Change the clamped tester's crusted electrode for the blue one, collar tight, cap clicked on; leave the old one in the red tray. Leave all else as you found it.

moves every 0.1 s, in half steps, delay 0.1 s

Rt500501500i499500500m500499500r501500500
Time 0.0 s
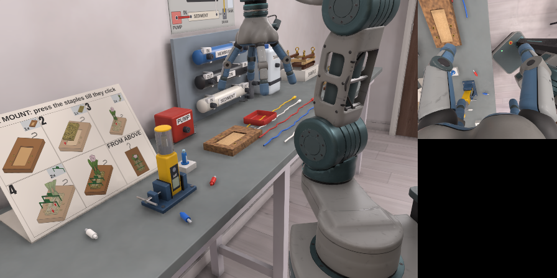C522 R529543455500600500506500400160t500407658i593500658m500593658r407500658e566501398

R494500497500508500500t500512500i488500500m500488500r512500500
R485500495500522500500
R467502487500530500500t500511499i489500499m500489499r511500499
R446504479500534500500t500511499i490500499m500490499r510500499
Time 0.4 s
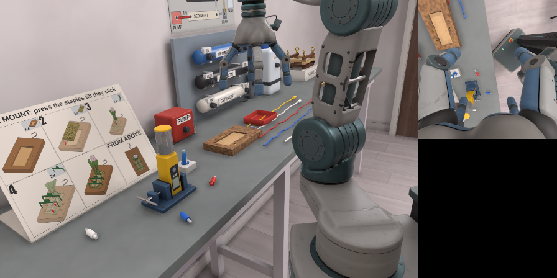C522 R527543454500600500499500400148t500417658i584500658m500584658r416500658e566501398

R426506470500534500500t500512500i489500500m500489500r511500500
R411508465500532500500t500512500i488500500m500488500r512500500
R404508463500532500500t500513500i488500500m500488500r512500500
R403508462500532500500t500512500i488500500m500488500r512500500
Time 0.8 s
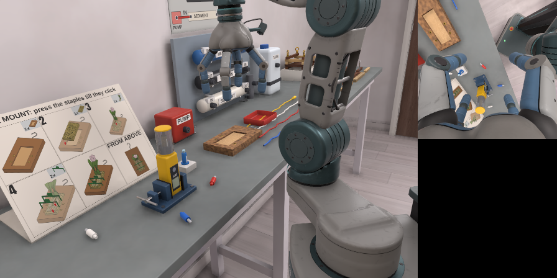C522 R510544448500600500471500404118t500433657i570500658m500569658r431500658e559501398

R403508462499534501500t500512500i488500500m500488500r512500500
R403508462499534501500t500512500i488500500m500488500r512500500
R403508462500532500500t500512500i488500500m500488500r512500500
R403508462500532500500t500511500i488500500m500488500r512500500
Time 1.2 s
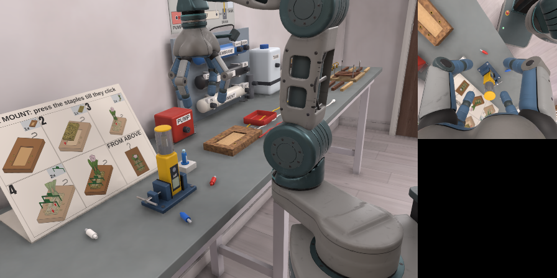C522 R492546441500600500451500413091t500447657i557500658m500557658r443500658e547500399

R411506465500532503500t500505500i489500500m500489500r511500500
R423506470500532503500t500503500i495500500m500495500r505500500
R443504476501524501500
R461504484t500507499i492500498m500492498r508500498
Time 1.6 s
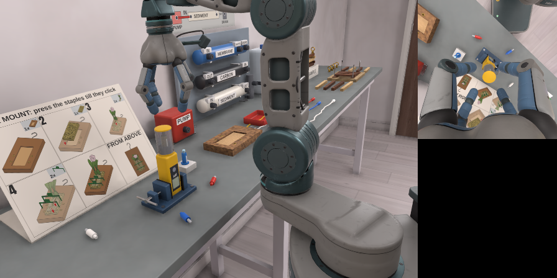C522 R471548432500600500430500429069t500457657i545500658m500545658r455500658e534500399

R480502493t500501500i498500500m500498500r502500500
R493500498499500501500t500499500
hold
hold
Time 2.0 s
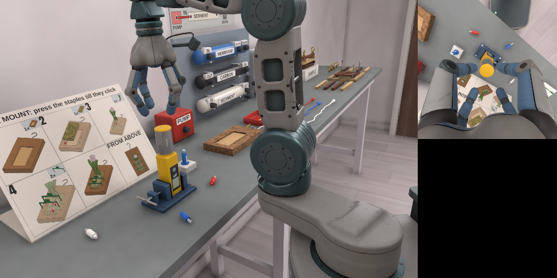C522 R467548431500600500428500431064t500459657i542500657m500542657r458500657e530500399

hold
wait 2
R500510500500512500500
R499524501500522500500
R499544501500526500500
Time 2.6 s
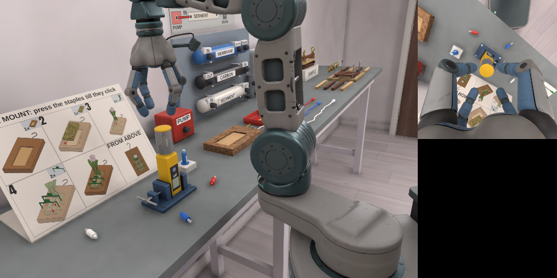C522 R467548431500600500427500431066t500458657i542500658m500542658r458500658e530500399

R500560503501526499500
R501568501500528500500
R500568500500528500500t500505500i495500500m500495500r505500500
R501558499500526500500
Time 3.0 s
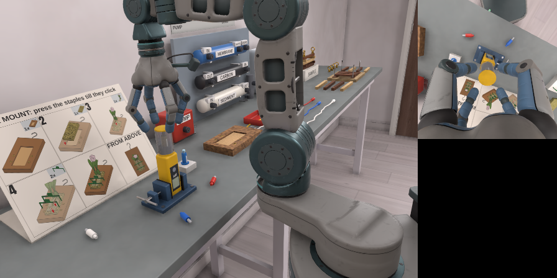C522 R467560432500600500414500449066t500458657i542500658m500542658r458500658e531500398

R499542499501524501500t500509500i489500500m500489500r511500500
R500524500501516501500t500512500i488500500m500488500r512500500
R500512500t500512500i488500500m500488500r512500500
Rt500502499i495500498m500495498r505500498
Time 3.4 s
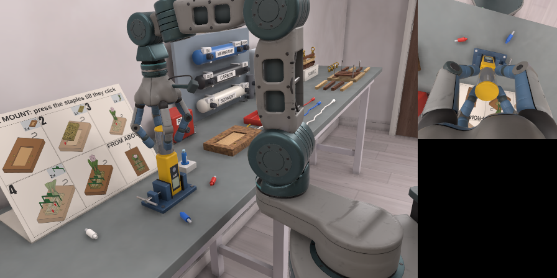C522 R467570431500600500407500464046t500468657i532500658m500532658r468500658e531500397

Rt500506497i489500495m500489495r512500495
Rt500512494i480500490m500480490r520500490
Rt500515493i477500489m500477489r523500489
Rt500514494m500478490
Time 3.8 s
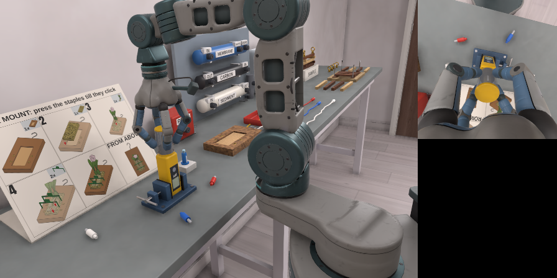C522 R467571431500600500407500464036t500472656i527500656m500527656r473500657e531500397

R500494500
R500490500
R501484499
R501480499
R500464500e503500506
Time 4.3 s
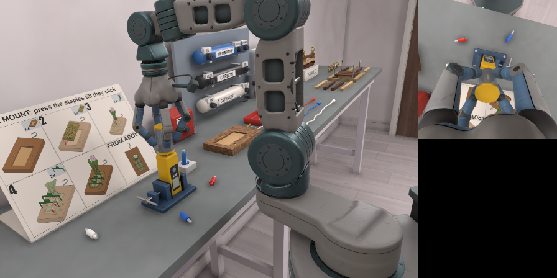C522 R467569431500600500407500464035t500473656i527500656m500527656r473500657e531500397

R500450500500502500500
R500436500500516500500
R499432496499530499500
R492450477499538499500
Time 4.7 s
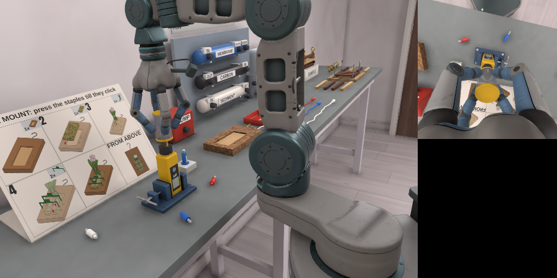C522 R467559431500600500405500469035t500473656i527500656m500527656r473500657e531500397

R488478457500540500500
R483508431500538500500
R481528417500538500500
R477540410500538500500
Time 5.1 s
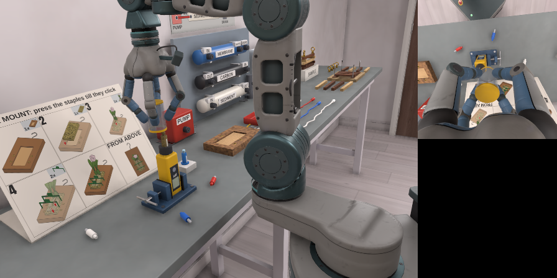C522 R465553423500600500400500496035t500473656i527500656m500527656r473500657e530500393

R477544407500538500500
R477548410499538499500
R481554417499538499500
R483572431499538501500
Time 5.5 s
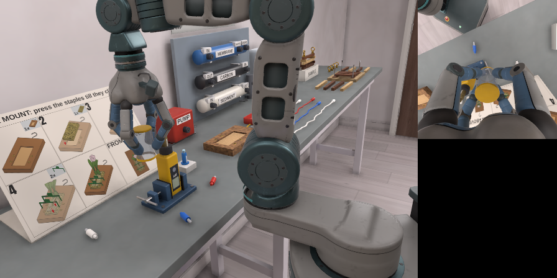C522 R460563403500600500403500525035t500473656i527500656m500527656r473500657e530500385

R488588449499538501500
R493596466499538501500
R494600479499538501500i478499490r522499489
R496596487499540501500i478499490r522499489
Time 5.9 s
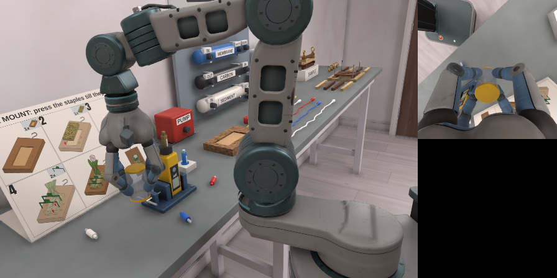C522 R458578392501600500412500548035t500473656i527500656m500527656r473500657e527500380

R499586496501536501500i478499490r522499490
R500566500501522501500i478499490r522499490
R501546501i478499490r522499490
R501526501i478499490r522499490
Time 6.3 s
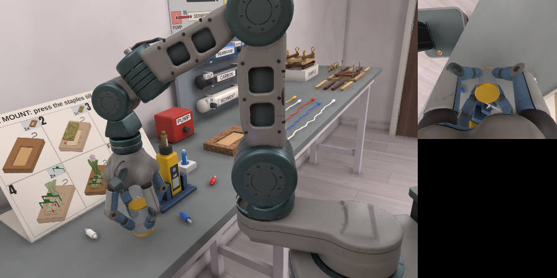C522 R457599390501600500429500570035t500473656i527500657m500527656r473500657e520500379

R501514501i478498490r522498490
Ri478498490r522498489
Ri478498490r522498489
Ri478498490r522498489
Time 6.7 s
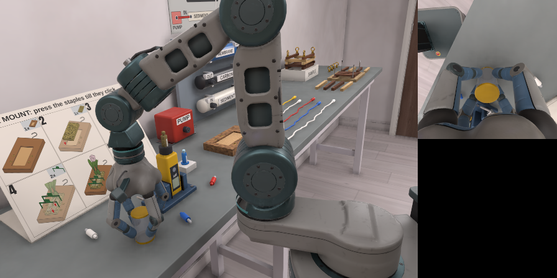C522 R457603390500600500429500570035t500473656i527500657m500527656r473500657e518500379

Ri478498490r522498490
Rt500510496i483499493m500484493r517499493
R500500500500498500500t500503499i494500498m500494498r506500498
R500500500500494500500t500499500i501500500m500501500r499500500
R500498500t500497500i503500500m500503500r497500500
R500492500t500495500i505500500m500505500r495500500e504500507
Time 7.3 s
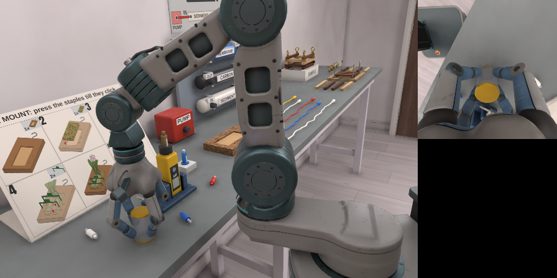C522 R457602390500600500427500569039t500471656i529500657m500529657r471500657e518500379

R500478500t500492500i508500500m500508500r492500500
R499462501500502500500t500494501
R497436500500514500500
R500414500500530500500
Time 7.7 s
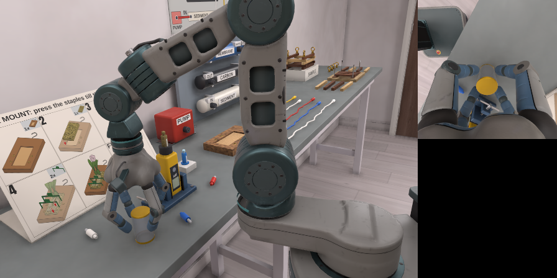C522 R457596390500600500428500570054t500463657i536500657m500536657r464500657e521500380

R503400506500538500500
R504394513499540499500
R506396527499540499500
R511402544499540499500
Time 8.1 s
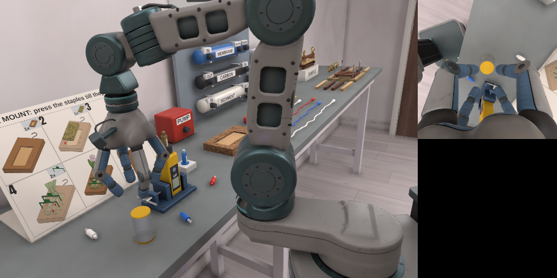C522 R458578391499600500446500584055t500463657i537500657m500537657r463500657e528500377

R516416564500538497500
R519434583501538499500
R521458597500540500500
R527478606500540500500
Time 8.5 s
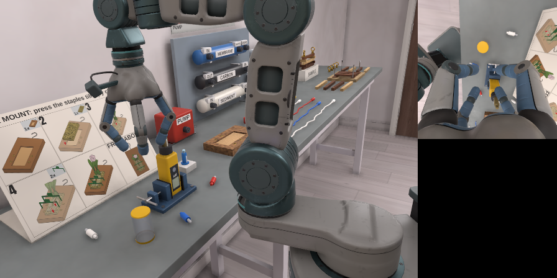C522 R461558406499600500476500597055t500463657i537500657m500537657r463500657e528500379

R525494607499540499500
R523508599500540500500
R517530571500540500500
R512548543500538500500t500504500i496500500m500496500r504500500
